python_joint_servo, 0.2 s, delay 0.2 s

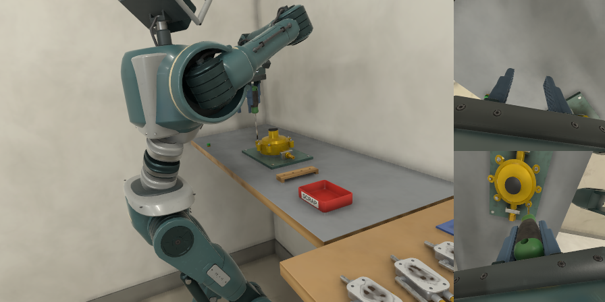R joints 112 -8 -97 80 -66 85 -24, 373 131 214, -1 0 -100, -94 -33 1, 32. L joints 90 65 -88 88 90 -92 53, 483 402 135, 0 0 -100, 50 -87 0, 50. Torso joints 404. Base. Camera -234 -866 380, 41 87 -29, 88 -45 -11
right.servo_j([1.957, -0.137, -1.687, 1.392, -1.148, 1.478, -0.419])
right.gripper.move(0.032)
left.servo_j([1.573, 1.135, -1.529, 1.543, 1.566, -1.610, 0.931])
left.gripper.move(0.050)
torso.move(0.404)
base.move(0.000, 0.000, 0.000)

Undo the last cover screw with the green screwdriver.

right.servo_j([2.042, -0.141, -1.773, 1.413, -1.061, 1.390, 0.479])
right.gripper.move(0.000)
